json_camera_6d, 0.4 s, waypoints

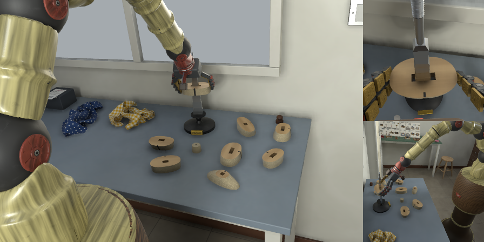R 57 -132 1298, 24 36 90, 97 0 -26, 114. Base. Camera 692, -11 -87 -48
{"arm": {"position": [0.057, -0.132, 1.298], "rotation": [0.093, -0.934, 0.346, 0.966, 0.001, -0.257], "gripper": 0.114}, "base": [0.000, 0.000, 0.000]}

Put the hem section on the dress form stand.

{"arm": {"position": [0.066, -0.066, 1.336], "rotation": [0.091, -0.935, 0.343, 0.966, 0.000, -0.258], "gripper": 0.092}, "base": [0.000, 0.000, 0.000]}
